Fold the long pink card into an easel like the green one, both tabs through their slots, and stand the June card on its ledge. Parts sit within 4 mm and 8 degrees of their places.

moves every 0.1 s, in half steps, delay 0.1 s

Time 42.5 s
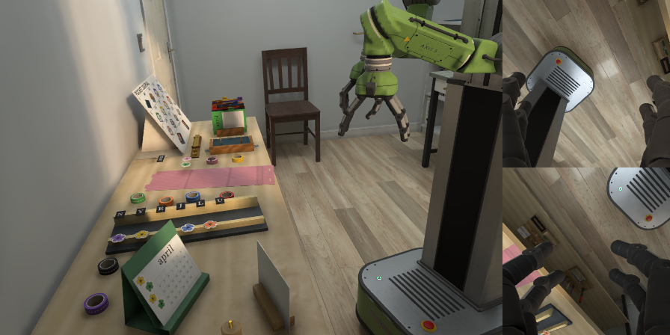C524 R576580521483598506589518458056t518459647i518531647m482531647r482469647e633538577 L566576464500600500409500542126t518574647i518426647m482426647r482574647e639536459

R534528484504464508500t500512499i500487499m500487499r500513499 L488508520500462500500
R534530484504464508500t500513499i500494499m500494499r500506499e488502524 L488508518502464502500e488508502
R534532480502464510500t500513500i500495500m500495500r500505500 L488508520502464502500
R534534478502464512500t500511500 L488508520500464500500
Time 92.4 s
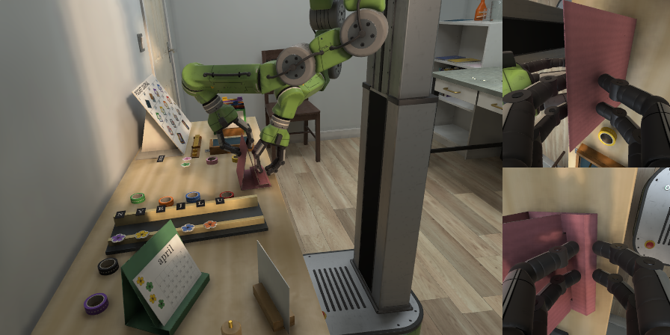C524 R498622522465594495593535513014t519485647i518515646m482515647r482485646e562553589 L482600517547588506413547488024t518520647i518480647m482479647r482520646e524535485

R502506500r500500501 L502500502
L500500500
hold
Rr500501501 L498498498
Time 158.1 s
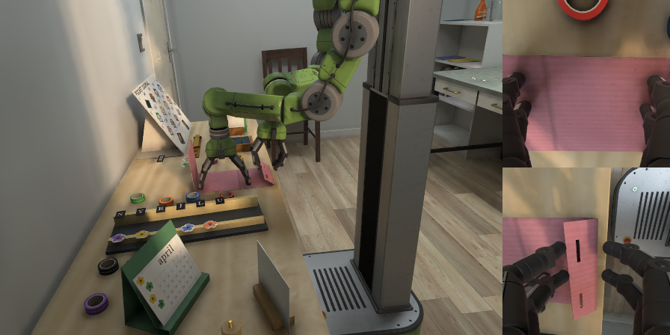C524 R501619525482598499598518507039t519471647i518526646m482526646r482471646e562552585 L466624507500600500400500493126t518575647i518426646m482426647r482574647e538557479

R500472500498500510500t500497500i500505500m500505500r500497500
R498470500500500510500t500495500i500506500m500506500r500495500
R496474498500500508500
R498484498 Lm500504502
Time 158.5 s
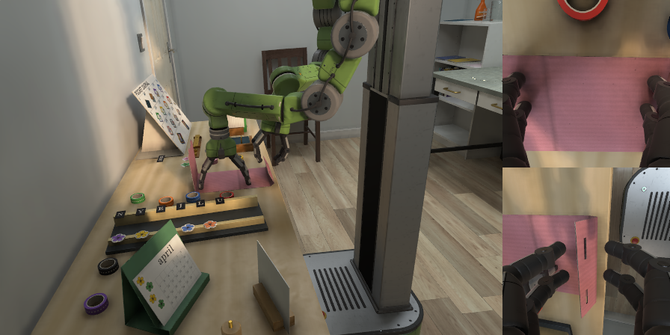C524 R502613525474597498596526507044t519469647i518530646m482529646r482470646e563550589 L466624507500600500400500493126t518574646i518426646m482426646r482575647e538557479

R498492498 Lr500497501
Lt500497501
Li500506503
Lm500505502
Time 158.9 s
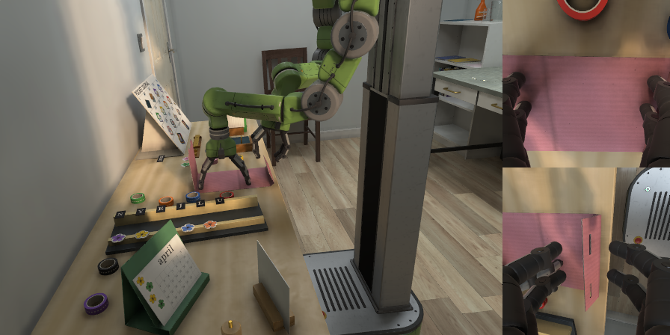C524 R502611525473596498596527507050t519467646i518533646m482533646r482467646e563550589 L466624507500600500400500493126t518574646i518425647m482426646r482574647e538557479

hold
R500502500500500502500t500505500i500495500m500495500r500505500
R502502498500500504500t500511500i500489500m500489500r500511500
R506502498500500508500t500512500i500489500m500489500r500512500 Lt500498502
R510500496498500512500t500511500i500489500m500489500r500512500
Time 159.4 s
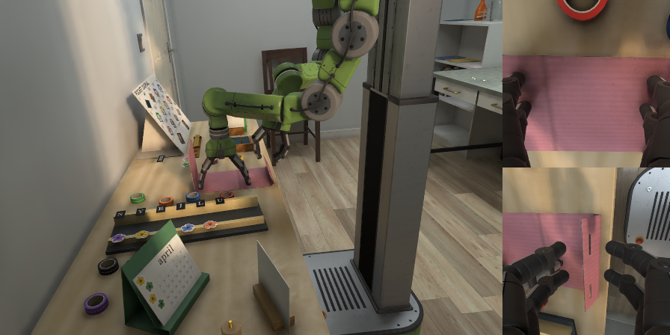C524 R502611525471596498595529507037t519473646i518527646m482527646r482473646e563550590 L466624507500600500400500493126t518574646i518426647m482426646r482574647e537557479

R514502498498500516500t500505500i500495500m500495500r500505500
R514504498498500518500t500504499i500494498m500494498r500506498 L506516498m500505503
R514504498498500518500t500501500i500499500m500499500r500502500
R512504498498500516500t500504501i500496501m500496501r500504501 Li500506502
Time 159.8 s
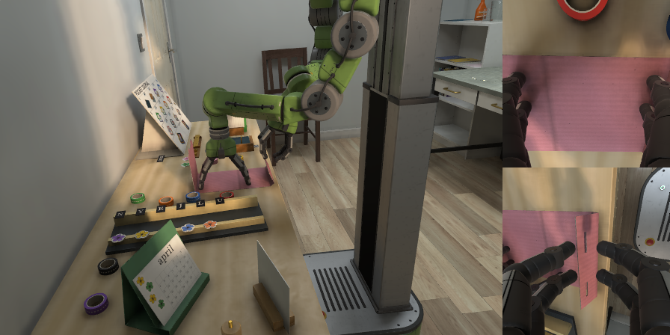C524 R505611524459591497591542507020t519482646i518518645m482518645r482483645e561549596 L466624507500600500400500493126t518574647i518426647m482426647r482574647e538557479

R512508500500500516500t500503501i500498501m500498501r500502501 Lt500498500m500505502
R512510500500500516500t500503500i500496500m500496500r500503500
R512514500498500514500t500505498i500493498m500493498r500507498 Li500506501
R508516500498500512500t500510496i500486495m500486495r500515494 Lm500505501
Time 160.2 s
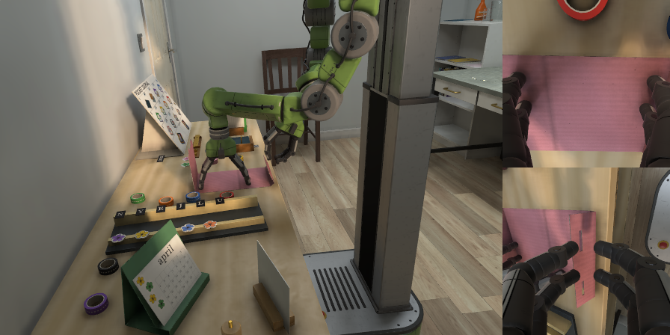C524 R507613524449586496585551506013t519485646i518515646m482515646r482486646e557549600 L466624507500600500400500493126t518574646i518426647m482426647r482574647e537557479

R504518500498500512500t500501500i500499500m500499500r500502500 Lt500497501
R502520500498500512500t500497502i500504502m500504502r500496502
R500520498498500508500i500507503r500492503
R498518498500500504500t500497501 Lr500497501
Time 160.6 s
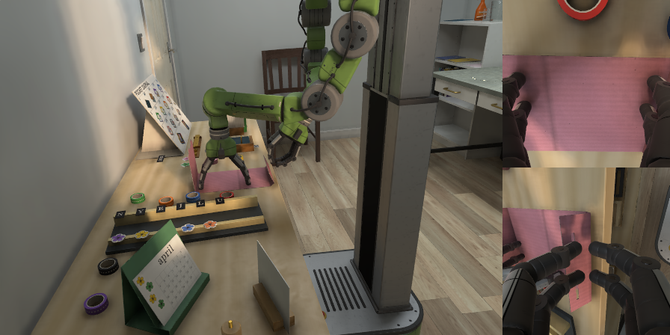C524 R508617524442581496581558506011t519486647i518513646m482513646r482488646e554550601 L466624507500600500400500493126t518574646i518426646m482426646r482574646e538557479

R492512498 Li500506503
R486508500
R480506498500500496500 Lm500506502
R480506498
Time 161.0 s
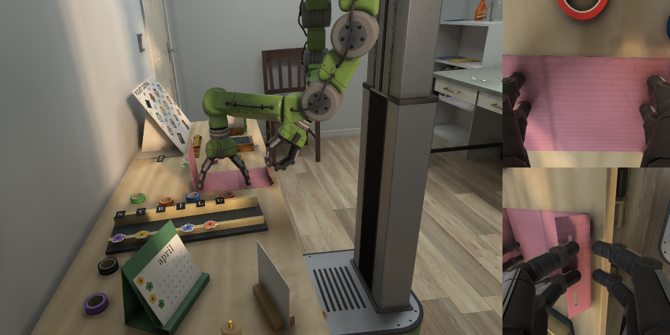C524 R505619524442581496581558506013t519485647i518514647m482514647r482486646e555551600 L466624507500600500400500493126t518574646i518426646m482426646r482574646e538557479

R480508498500500496500
R482510498500500496500
R484510498500500494500
R488510498
